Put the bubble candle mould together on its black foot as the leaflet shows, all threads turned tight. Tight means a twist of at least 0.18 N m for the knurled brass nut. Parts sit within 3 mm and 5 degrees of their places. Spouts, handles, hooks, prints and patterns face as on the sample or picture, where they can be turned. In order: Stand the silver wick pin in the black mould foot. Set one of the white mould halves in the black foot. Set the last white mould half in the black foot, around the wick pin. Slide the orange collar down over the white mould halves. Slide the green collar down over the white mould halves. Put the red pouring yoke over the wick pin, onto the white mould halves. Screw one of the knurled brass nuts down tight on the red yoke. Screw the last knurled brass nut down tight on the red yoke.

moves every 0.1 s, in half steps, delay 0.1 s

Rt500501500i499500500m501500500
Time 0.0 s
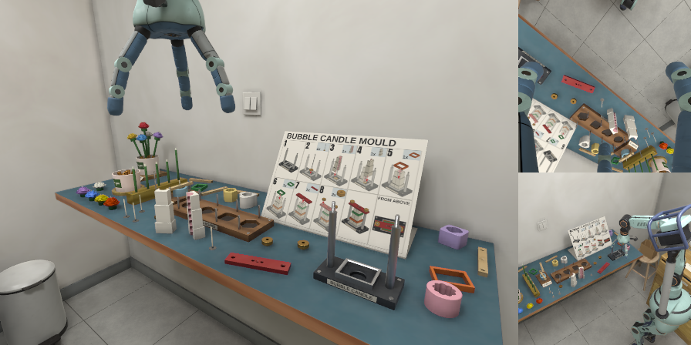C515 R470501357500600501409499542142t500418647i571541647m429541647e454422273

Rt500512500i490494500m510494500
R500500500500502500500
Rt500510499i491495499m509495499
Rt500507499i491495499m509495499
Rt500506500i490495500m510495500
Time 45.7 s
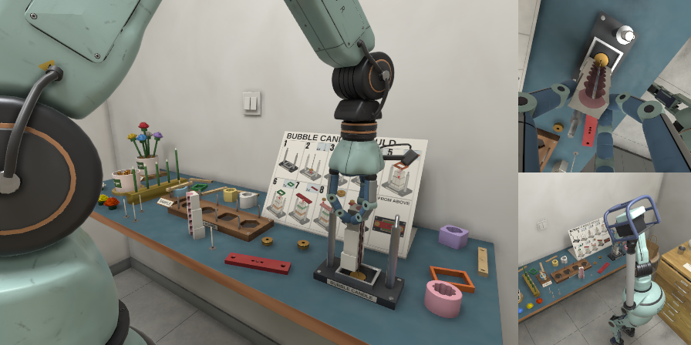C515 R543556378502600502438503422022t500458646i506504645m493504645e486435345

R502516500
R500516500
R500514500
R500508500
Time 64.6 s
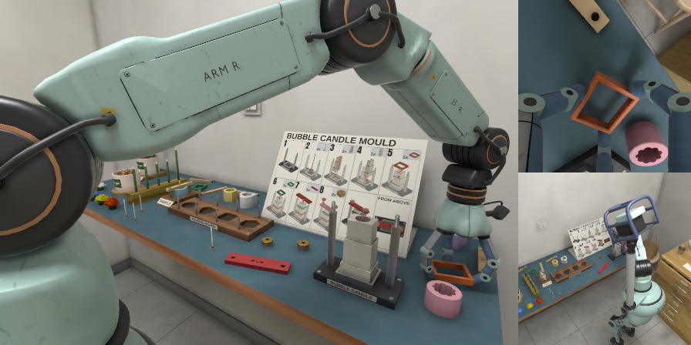C515 R595583379501600501470501405063t500468646i535520646m459523646e524477351

R472434516500446500500
R468434516500424500500
R466434516500412500500
R464436517500410500500
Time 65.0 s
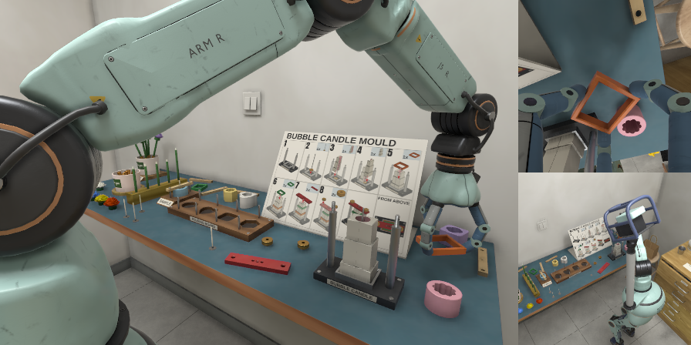C515 R588568383501600501521501402063t500469646i534520646m459523646e517465351

R460438515500410502500
R457438513500410502500
R455440512500410500500
R453444508500412500500
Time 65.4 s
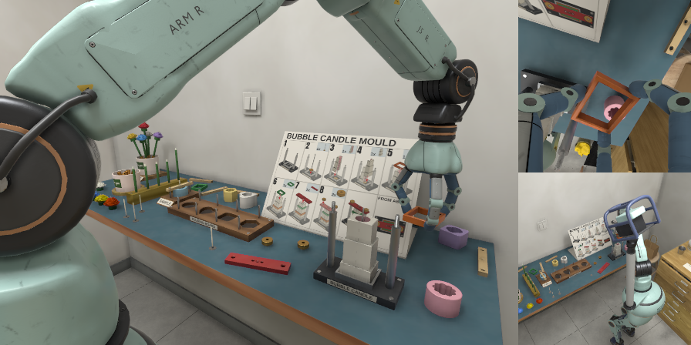C515 R581556385500600502572501430063t500469646i534520646m459523646e511457351

R448448507500410500500t500519493m530485491
R444452503500410500500
R441458497500412502500
R436464492500410502500
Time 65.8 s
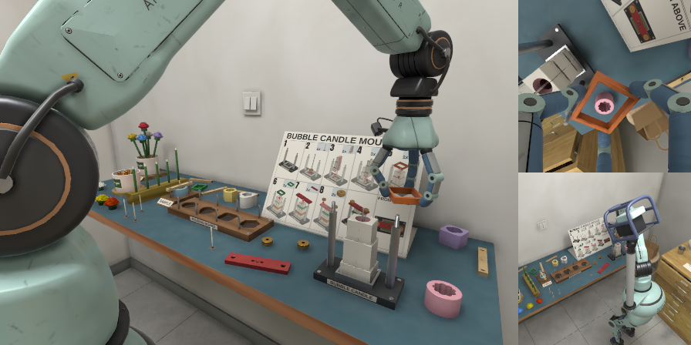C515 R569545386501600502600500491063t500469646i535520646m459523646e500446349

R434478486502412500500
R431490480502412500500
R437506478500416500500
R445518479500424500500
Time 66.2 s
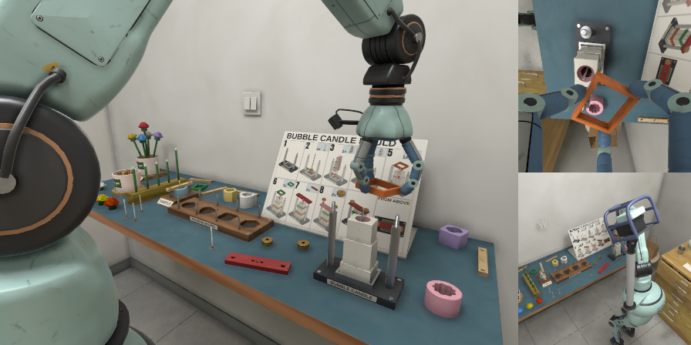C515 R553542382500600503580498560063t500469646i535520646m459523646e487435344

R464528484500444500500
R485534492500468500500i471487489m531485491
R498538498500486502500
R500536500
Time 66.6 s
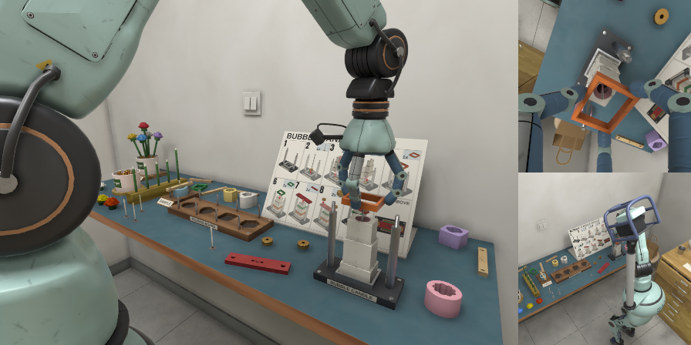C515 R548548380500600503560498580063t500469646i534520646m459524646e485434344

R500524500
hold
hold
hold
R500516498498500498500
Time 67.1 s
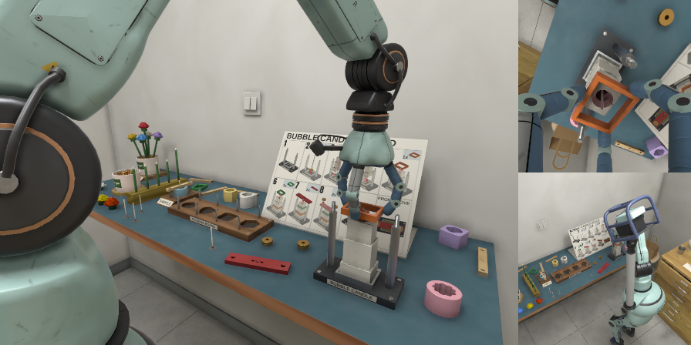C515 R548552380499600503560498580063t500469646i534520646m459524646e488436345

R499534496496498499500
R500546498
R500548500
R500538500
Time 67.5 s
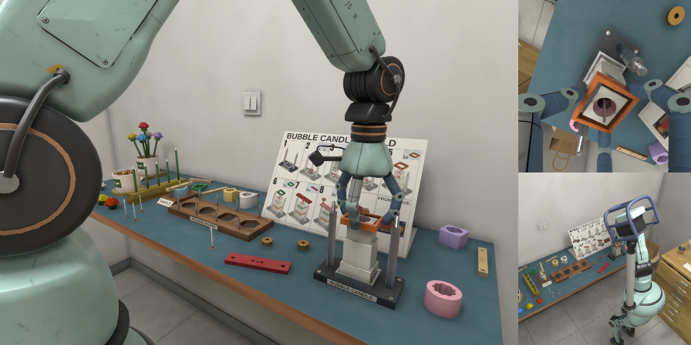C515 R548558380500600501559499581063t500469646i534520646m459524646e490438347

R500528500
R500528500
R500534500
R498538500t500518494i471487490m531486491
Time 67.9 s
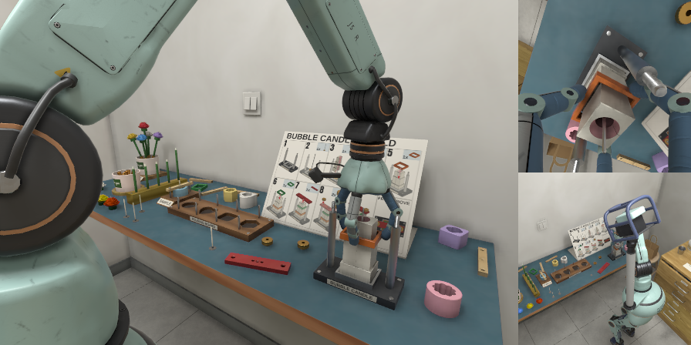C515 R548566380500600501559499581063t500469645i534520646m459524646e494442349

R500544500t500519493i473484490m529483492
R500536500
hold
hold
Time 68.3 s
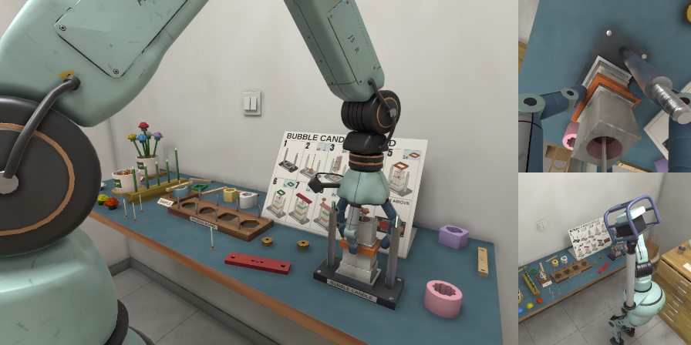C515 R548570380500600501559499581063t500469645i534520646m459524646e496444351

hold
R500508498
R500502498
R500500500
hold
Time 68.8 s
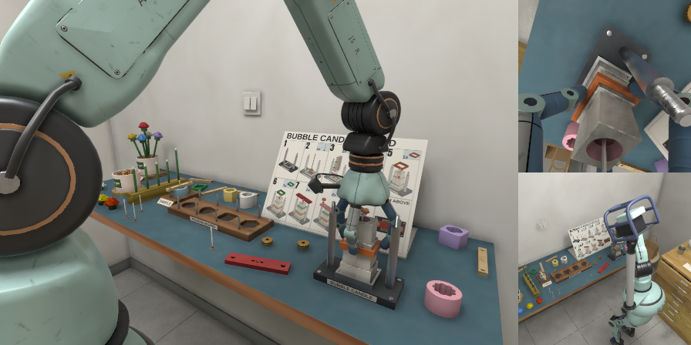C515 R548570380500600501559499581063t500469645i534520646m459524646e496443350

hold
R500496498t500510497i486492497m515492498
R500490498t500500499i499500500m500500501
R504482499500502498500t500498500i502501500m498501500
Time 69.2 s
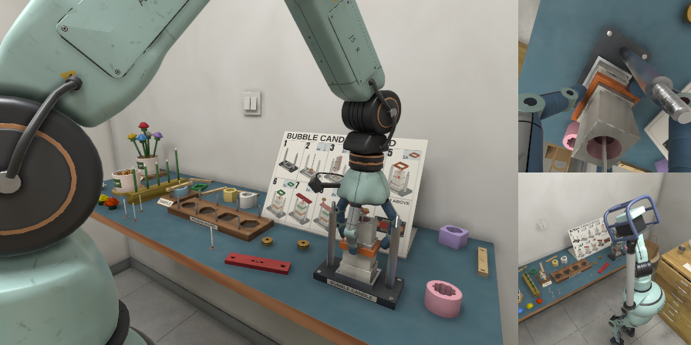C515 R548569380500600501559499581065t500468646i535521647m458524647e495443350

R506476499t500496500i503502500m497502500
R504482499t500484501i508505500m492505500
R502492500500502500500t500483501i508505500
Ri505503500m498501500
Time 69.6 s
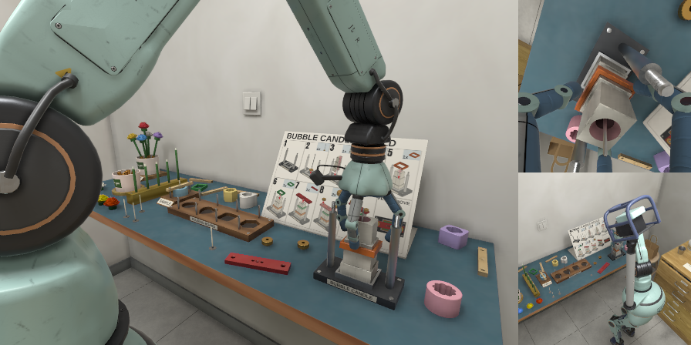C515 R549566379501600501560499580080t500458646i541524647m452527647e494442349

Rm504498500
Rt500511500i490494500m509495500
Rt500515500m513493500
Rt500515500m512494500
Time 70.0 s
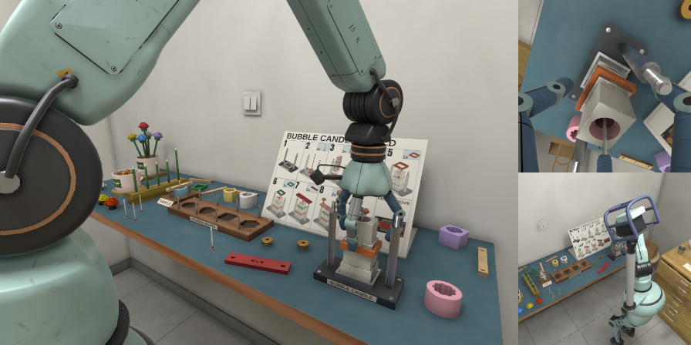C515 R549566379501600501560499580077t500456647i539523647m456525647e494442349

Rt500511500i497498500
Rt500506500
hold
hold
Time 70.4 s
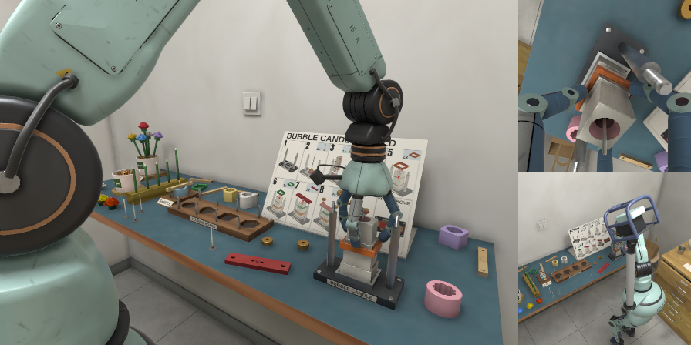C515 R549566379501600501560499580057t500470647i534520647m466520647e494442349

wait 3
R502512500
R502522500
R500528500m500499500
R500538500
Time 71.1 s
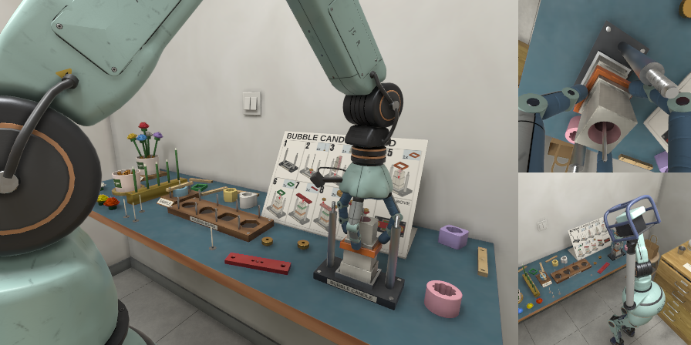C515 R549567380501600501560498580057t500469646i535520646m466520646e495442350

R500548502t500502500i499501501
R500550502
R500548500t500503501
R500546500t500504501
